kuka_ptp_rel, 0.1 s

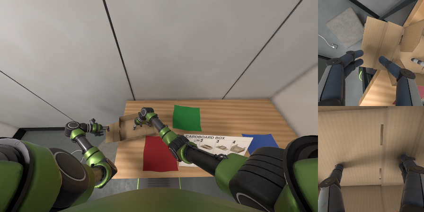R joints -36 24 58 39 -71 100, 483 150 16, 0 -1 -100, 27 -96 1, 126, tips 0 -75 145, 12 74 146, -12 74 147. L joints 49 5 90 51 -111 74, 416 438 77, 15 -15 -98, 37 -91 20, 35, tips 0 27 146, 12 -25 147, -12 -25 146. Torso joints 693. Base. Camera 101 1 907, 56 0 -83, -1 -100 0

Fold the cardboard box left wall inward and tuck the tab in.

R: GRIP(116.8)
L: PTP_REL {A1 1.24, A2 0.92, A3 -2.73, A4 2.14, A5 -0.09, A6 -1.23}
L: GRIP(35.0)
